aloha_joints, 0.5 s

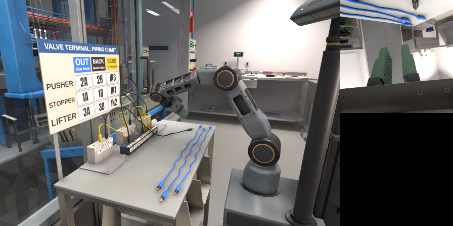R joints 7 25 86 -39 101 -50, 450 -166 119, -53 -55 -64, 72 -70 0, 19. Torso joints 297. Base. Camera 139 861 408, 34 -90 -26, -93 -36 1
[0.127, 0.444, 1.497, -0.673, 1.767, -0.866, 0.20, 0.297, 0.000, 0.000, 0.000]

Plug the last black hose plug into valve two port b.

[0.139, 0.616, 1.448, -0.836, 1.720, -0.866, 0.20, 0.298, 0.000, 0.000, 0.000]
